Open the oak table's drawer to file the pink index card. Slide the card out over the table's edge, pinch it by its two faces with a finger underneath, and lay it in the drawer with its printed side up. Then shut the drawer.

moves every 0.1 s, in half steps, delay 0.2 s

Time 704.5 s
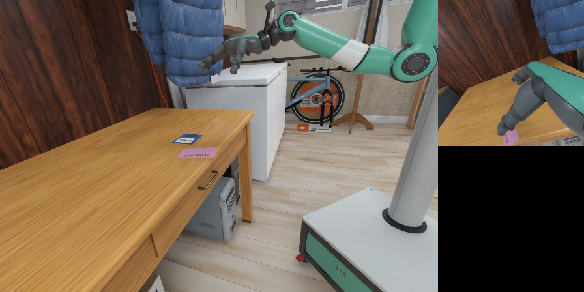C524 R499509437438556445430491571119t521486652i530630654m506630655

hold
R502506491510496498500t500506501i500494501m500494500
R506514480523490493500t500511501i500489501m500488500
R509524465538484487500t500511501i500488501m500488500
R510536453550478485500t500512500i500489500m500488500
R511544448557472481500t500512500i500489500m500488500
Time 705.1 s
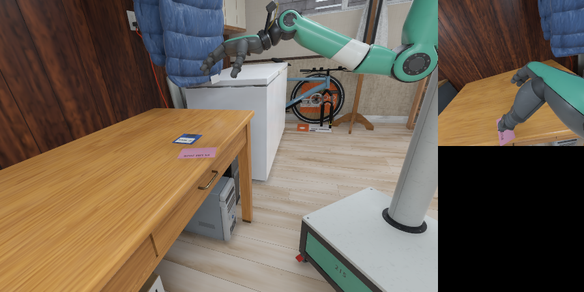C524 R501512432445568452424484563102t521496653i530619655m506620654

R511548448559470481500t500512500i500490500m500488500
R507552449559468481500t500513500i500490500m500488500
R507558447557464481500t500511500i500489500m500488500
R505562450555464482500t500510500i500489500m500488500
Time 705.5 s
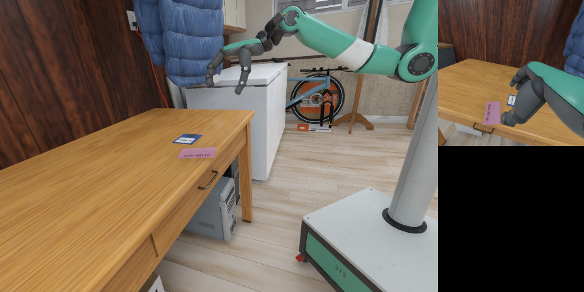C524 R504526421466593483409472530070t521513653i530604655m506603655

R504562452555464482500t500509500i500489500m500488500
R502564454555462482500t500509500i500488500m500489500
R503566456553460482500t500509500i500494500m500495500
R503568458551458482500t500498500m500499500
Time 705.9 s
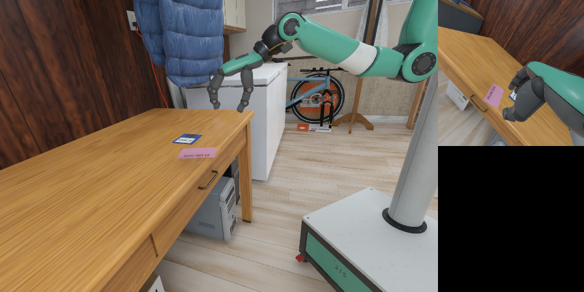C524 R506539413479597513402479496048t521523653i530591655m506590655

R502568461551458482500t501507499i500493499m500496499
R500568463551456482500t500501500i500497500m500498500
R500566465549456483500t500504500
R499566467549456483500t500506499i500496499m500498500
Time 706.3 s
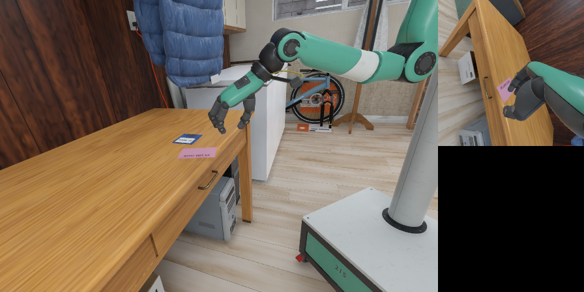C524 R506554406482587545408502460036t522529653i530584655m506586654

R499566469549454483500t500501500i500501500m499500500
R498564474548454483500m500501500
R499562476548454483500m500501500
R498562480548452483500
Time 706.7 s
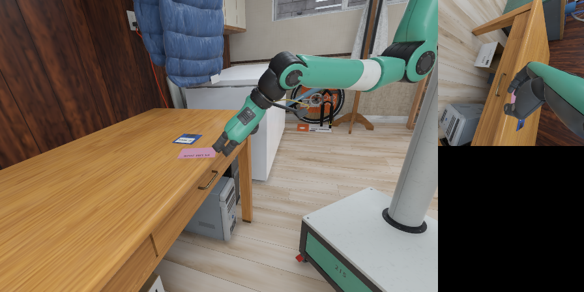C524 R505569400470564570432537437035t522530653i530585655m506586654

R496556482546452484500
R497552488546452484500
R496550491546452484500
R492546493546452484500
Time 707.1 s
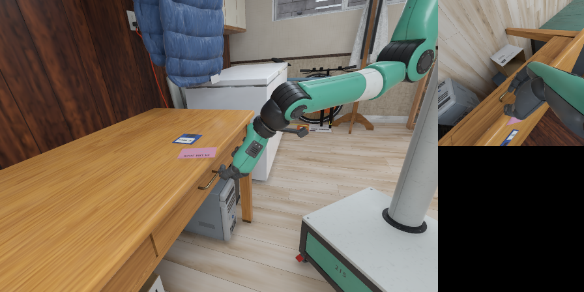C524 R504580397452544576459565436036t522529653i530586655m506586654

R493544495545450482500
R492540500545450482500
R490534502546450484500
R489528506544452484500
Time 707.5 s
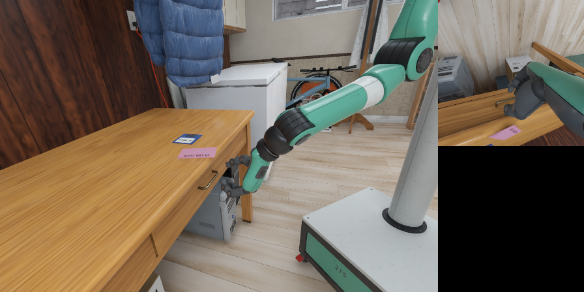C524 R501589396429525566490589455036t522529653i530586655m506586654

R488522511542452485500
R490514510536460488500
R493508508525474490500
R495504503513484495500
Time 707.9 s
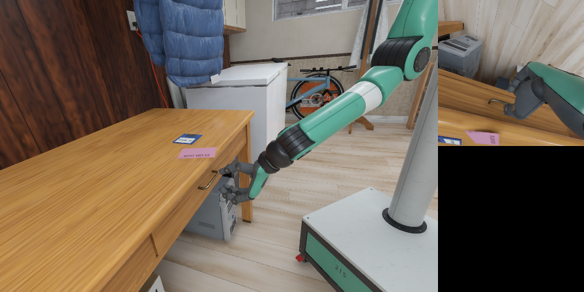C524 R497594397411516543512599489036t522529653i530586655m506586654

R496502501506492499500
hold
hold
R498500502t500501500i500499500
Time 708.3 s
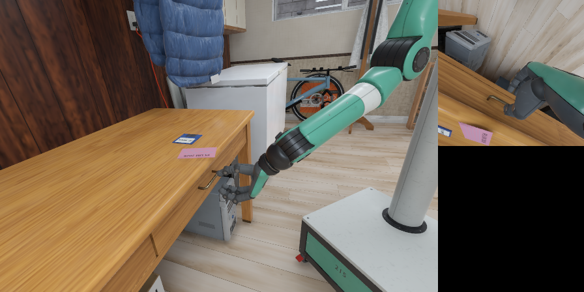C524 R497594397409515538514599494036t522529653i530586655m506586654

R483500508502500502500t500505500i500494500m500495500
R466502514
R460502515501500504500t500505500i500494500m500495500
R466502514501500504500t500504500m500496500
R481502508t500503500m500497500
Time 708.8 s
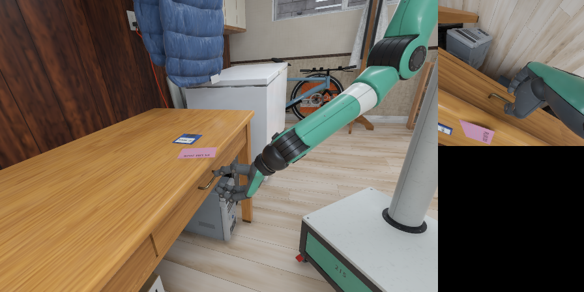C524 R490594399409513538512599495026t522534653i530580655m506582654

R494500501t500503499i500496499
Rt499501500i500499500
Rt500502500i500497500m500499500
Rt500506499i500495499m500498499
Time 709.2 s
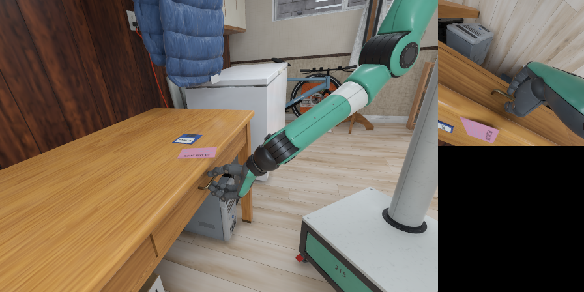C524 R488594400409512539511599495019t522538653i530577654m506579654

Rt500503500i500495500m500495500
Rt500503500i500495500
Rt500501501m500496501
Rt500503500i500495500m500495500
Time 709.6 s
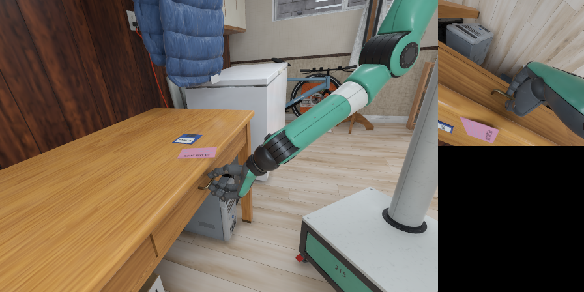C524 R488595400409512539511599495012t522541653i530572655m506575654

Rt500503500i500499500m500495500
Rt500504500m500494500
Rt499504500i500501499m500500499
Rt500503499i500495499m500498499
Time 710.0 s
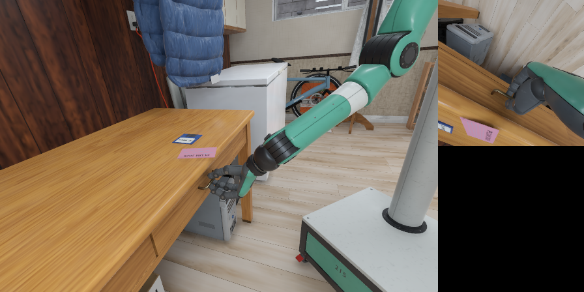C524 R488595400409512539511599495006t522544653i530570655m506570655

Rt501508497i500491497m500496497
Rt501513495i500487496m501493497
R504500499t501514495
R521498491
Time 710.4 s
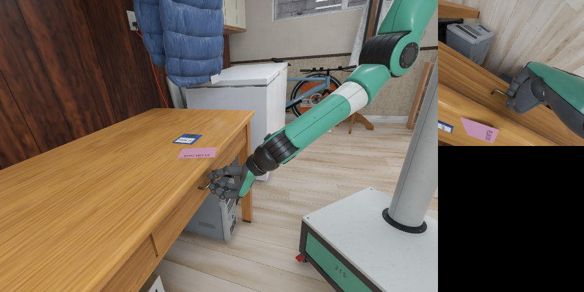C524 R488595400409512539511599495003t522546653i530569654m506570654

R543498482i499489496
R567500471
R582500465
R592500461500500500500
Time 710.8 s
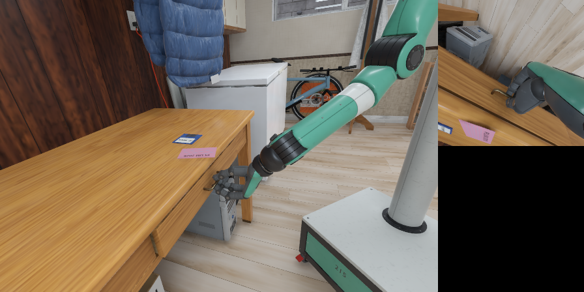C524 R496595397409513539512599495002t522546652i530568655m506569654

R594500461
R594500461500500500500
R592498461
R592500461500500500500
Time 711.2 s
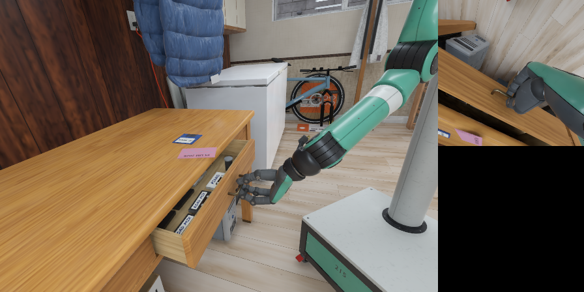C524 R516595388409514538513599495002t522546652i530568655m506569654

R592500461
R592500461500500500500
R592500461t503513496
R592500461500500498500
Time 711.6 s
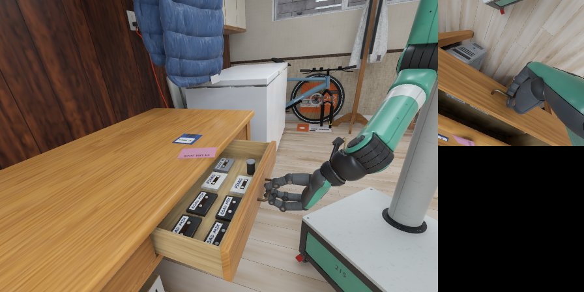C524 R537595379409514538513599494002t521547652i530568655m506569654

R590500464
R584500465
R577500469t502510497i499492497m500496498
R560500476t501503499i500497499m500498499
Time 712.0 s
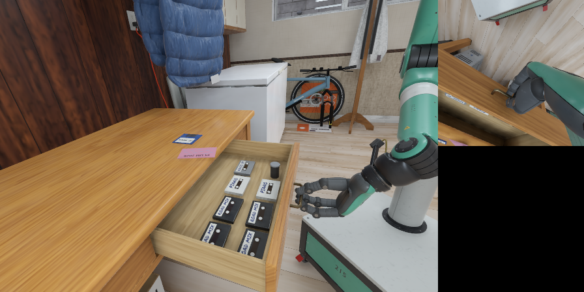C524 R559595370409515538514599494002t522547652i530568655m506569654

R542500485500502498500t500499500i500501500m500501500
R521500491t500498500m500502500
Rt500497500i500503500m500503500
Rt500497500i500503500m500503500
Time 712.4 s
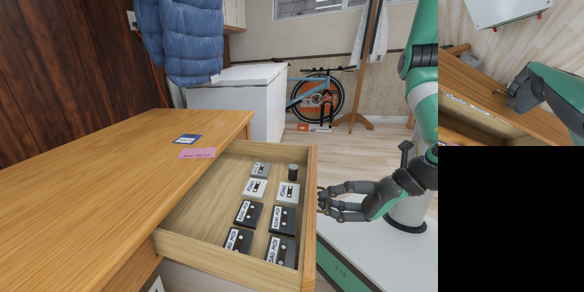C524 R567595367409516539514599494004t522545652i530569655m506570654

Rt500494500i500508500m500507500
Rt500488500i500512500m500511500
Rt500491501
Rt500494501
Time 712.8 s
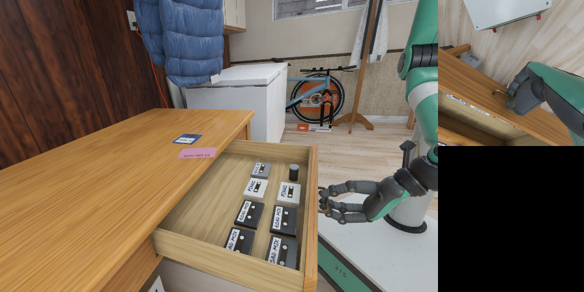C524 R567595367409516539514599494022t522537652i530579654m506579654

hold
R507498496t500499500i500501500
R532496487
R549484479500500498500t500496500i500504500m500504500
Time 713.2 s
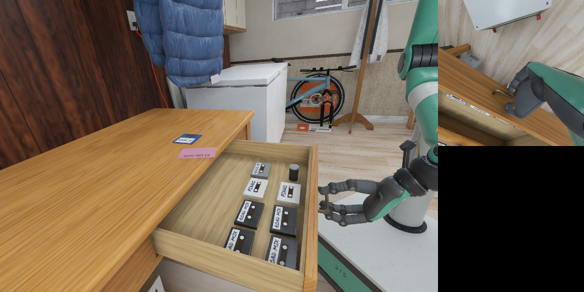C524 R567595366409516539514599494029t521533653i530583654m506583654

R543450482495500489500t500491500i500509500m500509500
R528416488491500479500t500486500i500514500m500514500
R511396495489500476500t500483500i500516500m500517500
R498390502488502474500t500482500i500517500m500518500
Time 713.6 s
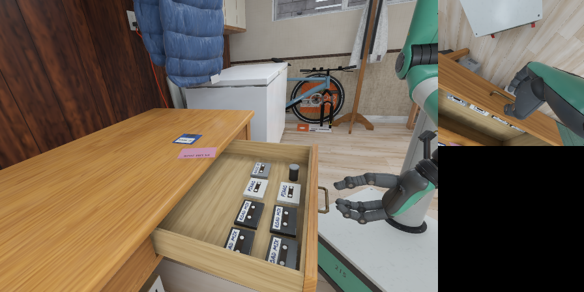C524 R576584363411525537523597490046t521525653i530591655m506591654

R484392510490502472500t500482500i500517500m500518500
R465404520489502470500t500482500i500518500m500517500
R437430532489502470500t500482500i500518500m500517500
R415460543490502474500t500483498i500513499m500516500
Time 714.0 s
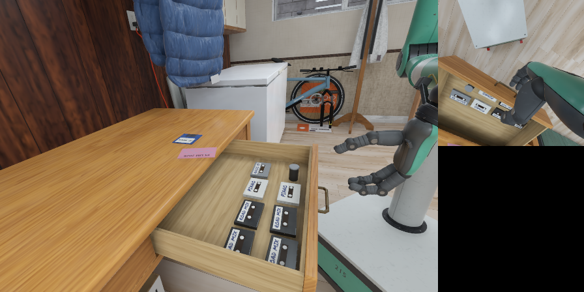C524 R572561365421551533547586480097t521500653i530617655m506617654

R404486550491502479500
R403502552492502481500i500505499
R403508550492502481500
R403510550494500483500
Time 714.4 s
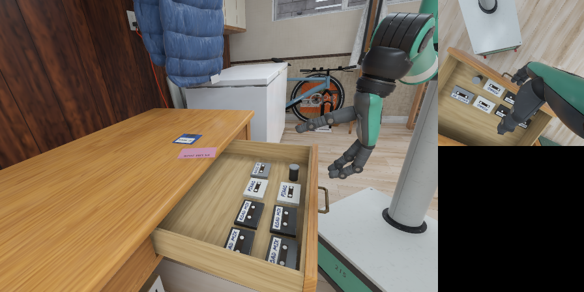C524 R555559374430565529560576474119t521487652i530628654m506629654

R401510553494500483500
R403510552492502481500
R403510552492502481500
R403510550494500483500
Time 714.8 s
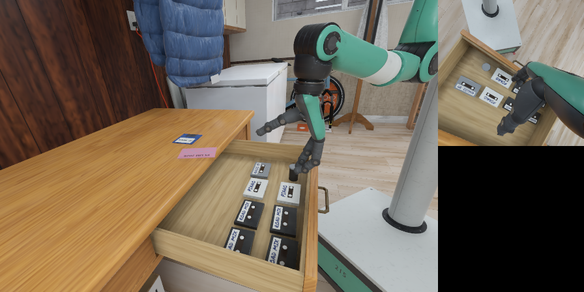C524 R533562385441577525571564470119t521486651i530630653m506630654

R403510550494500481500
R404512550492500483500
R410518547493500487500
R421526540495500489500
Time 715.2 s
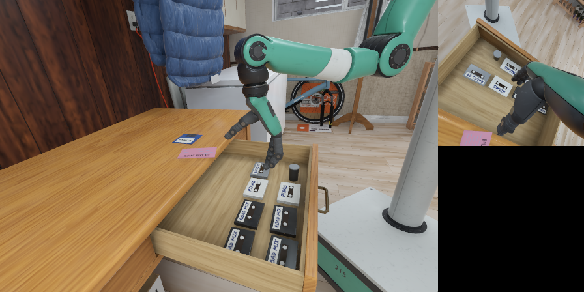C524 R510566398454587520580550466119t521486651i530630653m506630654

R431534532496500493500
R442536527
R455532520
R468526513
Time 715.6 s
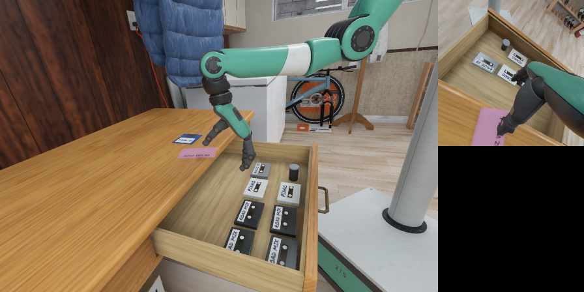C524 R497573404459589518582545465119t521486651i530630653m506630654

R483516506
R494506501
hold
hold
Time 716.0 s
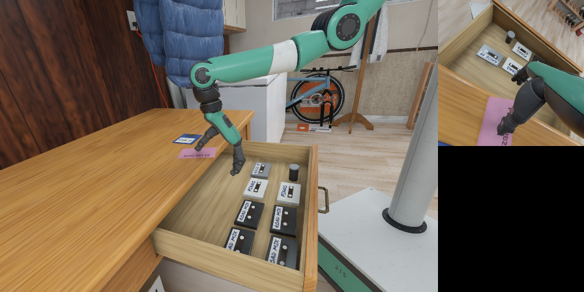C524 R492577406458589518582545465119t521486651i530630653m506630654

hold
R500500500
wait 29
R500504500
R500508500
R500508500
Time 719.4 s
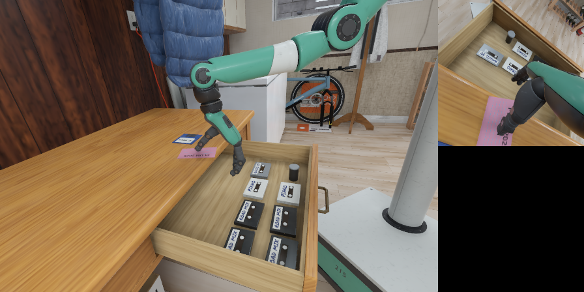C524 R492577406458589518582546465119t521486651i530630653m506630654

R500508500
R500510500
R500510500
R500510500
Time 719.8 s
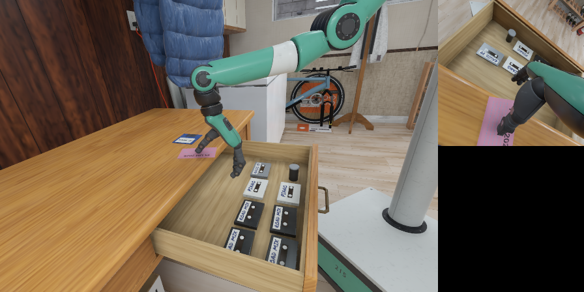C524 R492579406458589518582546465119t521485651i530630653m506630654

R500512500t501503501
R502498500
Rt501506502
Rt501506502
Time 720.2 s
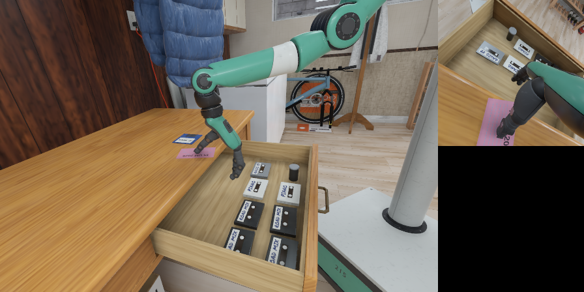C524 R492579406457588518581547465119t521483650i530630653m506630654

hold
Rt500505501
Rt500506501
R506502499
R515502495t501506501
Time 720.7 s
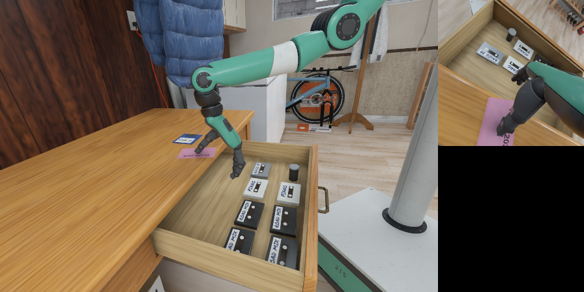C524 R492579406457589518581546465119t521485651i530630653m506630654

R523504491t501506501
R525506490t500504501
R523506491t500504501
R525506490
